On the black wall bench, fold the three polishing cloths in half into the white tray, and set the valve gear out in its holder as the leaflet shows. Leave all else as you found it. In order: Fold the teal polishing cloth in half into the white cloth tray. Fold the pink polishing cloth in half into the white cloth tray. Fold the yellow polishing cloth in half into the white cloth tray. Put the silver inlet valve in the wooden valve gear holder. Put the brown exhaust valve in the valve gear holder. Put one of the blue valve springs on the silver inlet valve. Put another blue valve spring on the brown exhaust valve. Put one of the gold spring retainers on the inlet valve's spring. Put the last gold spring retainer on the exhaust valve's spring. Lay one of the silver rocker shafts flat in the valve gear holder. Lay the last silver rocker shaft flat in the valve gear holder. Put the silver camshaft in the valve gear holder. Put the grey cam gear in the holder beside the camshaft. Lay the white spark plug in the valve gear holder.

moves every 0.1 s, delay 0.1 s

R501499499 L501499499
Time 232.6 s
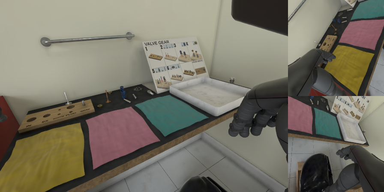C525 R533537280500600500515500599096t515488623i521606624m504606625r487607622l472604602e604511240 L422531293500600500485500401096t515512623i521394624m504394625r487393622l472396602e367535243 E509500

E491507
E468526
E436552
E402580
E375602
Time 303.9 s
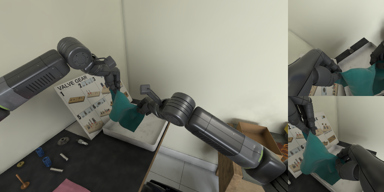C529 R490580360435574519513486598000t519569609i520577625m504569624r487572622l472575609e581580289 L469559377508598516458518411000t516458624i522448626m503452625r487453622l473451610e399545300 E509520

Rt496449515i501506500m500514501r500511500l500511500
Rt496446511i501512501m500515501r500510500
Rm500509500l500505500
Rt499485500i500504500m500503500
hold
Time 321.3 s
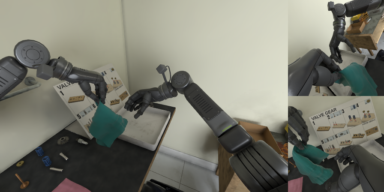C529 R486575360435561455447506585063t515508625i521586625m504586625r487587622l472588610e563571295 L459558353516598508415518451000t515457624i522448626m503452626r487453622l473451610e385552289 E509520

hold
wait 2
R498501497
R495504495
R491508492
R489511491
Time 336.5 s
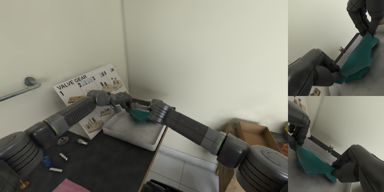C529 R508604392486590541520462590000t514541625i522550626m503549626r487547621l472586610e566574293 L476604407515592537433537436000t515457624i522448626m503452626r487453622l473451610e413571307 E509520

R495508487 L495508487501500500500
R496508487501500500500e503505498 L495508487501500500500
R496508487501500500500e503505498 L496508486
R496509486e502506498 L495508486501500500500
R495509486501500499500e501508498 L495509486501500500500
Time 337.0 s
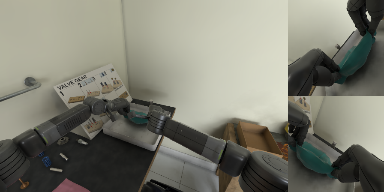C529 R505609386486590542520461590000t514541625i522550626m503549626r487547621l472586610e568578292 L473609401516591538433538437000t515457624i522448626m503452626r487453622l473451610e406574303 E509520

R495508487e501508498 L495508487
R495508487501500500500e501508498 L495508487501500499500
R495508487501500500500 L495508486502500499500
R495508486502500500500 L495508486
R496508487 L495508487
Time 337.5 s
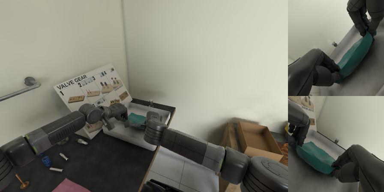C529 R502613380487589544520459589000t514541625i522550626m503549626r487547621l472586610e569581291 L470613395517590540433540437000t515457624i522448626m503452625r487453622l473451610e399577298 E509520

R497506489501500500500 L497506489501501500500
R498503492 L498504492
R499502495 L499502495
R500500497 L500500497
hold
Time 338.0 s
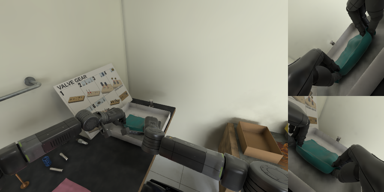C529 R500616376487588545520458588000t514541625i522550626m503549626r487547621l472586610e570584290 L468617391518590541433541438000t515457624i522448626m503452625r487453622l473451610e395578295 E509520

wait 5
L500498500
hold
hold
L501499498
hold
R500498499501500499500t507542474i496476487m502488493r500502501l500498500 L501498499t506460475i496526487m502511493r500499500l499499500
R499496499t504524488i498490495m501497497r499505500l500491501 L501496499t503478488i498512494m501502496r500494500l500496499
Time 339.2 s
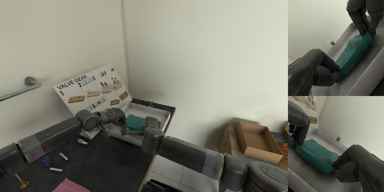C529 R500616376487588545519458589000t514541625i522550626m503549626r487547621l472586610e570584290 L468617391518590541433541438000t515457624i522448626m503452625r487453622l473451610e395578295 E509520

Rt502501498i499506500m501507499r500510501l500482500 L501495499t500501498i499496499m501491499r500490500l499490500
Rt501492500i499510500m501511500r499513502 Lt499510500i499492499m501488500l500488500
R501498498t501490500i499508499m501510500r500509501l500491499 Lt499512501i498493499m501489501r500491500
Rt500490501i500506499r501505499l501493499 Lt499511502l500495500
Rt500497501i500502500m500502501r501501499 Lt500504501i500498500m500499500
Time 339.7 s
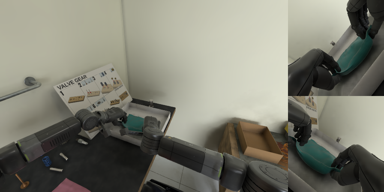C529 R500616376488588546519457588008t515536624i521559625m504559625r487560623l472568610e569584291 L468616391517590541433541438008t515464624i521441625m504440625r487443622l472439609e395578296 E509520

Ri500499500m500499500 Lt500500501i500501500l500499500
Rt500494500i500505500m500506500r500507500l500505500 Lt500505500i500495500m500495500r500494500l500493500
Rt500492500i500508500m500508500r500509500l500508500 Lt500508500i500492500m500492500r500491500l500491500
hold
Rl500504500
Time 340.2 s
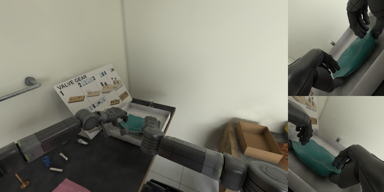C529 R500616376488588546519457588023t515528625i521565625m504566625r488566622l473568610e569584290 L468616391517590541433541438022t515472625i521435625m504434625r487434622l472432609e395578295 E509520

hold
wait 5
R500494498499499500500t500498500i500501500m500501500r500501500l500501500 L501494498499500500500t500501500i500499500m500498500r500499500l500498500
R499489497r500502500 L500488496498500501500t500502500i500498500r500498500
R499481495497500501500t500496500i500503500m500504500r500504500l500503500 L499481495497500502500t500503500i500496500m500496500r500497500l500496500
R498478493496500502500t500499500i500502500m500502500r500501500l500502500e501486504 L498478493496499502500i500498500m500498500r500498500l500498500e497485502
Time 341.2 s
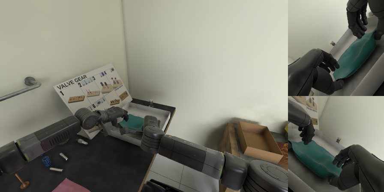C529 R499614376488589545518458589031t515524625i521570625m504570625r488571622l473573610e569583291 L468614390517590540433540438032t514477625i521430625m504430625r487429622l472427609e395577295 E509520

R498476493495500502500t500496500i500504500m500504500r500504500l500504500 L498476493495498501500t501504500i500496500m500496500r500496500l500496500
R500479494495500502500t500498500i500502500m500501500r500501500l500502500 L498478494494498500500t501502500i500498500m500498500r500498500l501498500
R501480495495501502500t500495500i500504500m500504500r500504500l500504500 L498480495493496499500t500504500i500496500m500496500r500496500l501496500
R502482496494502501500t500499500i500501500m500501500r500501500l500501500 L498482495492495498500t500502500i500498500m500499500r500498500l500498500
R502483496494502500500t500496500i500504500m500504500r500504500l500504500 L498482495491494498500t500504500i500496500m500496500r500496500l500496500
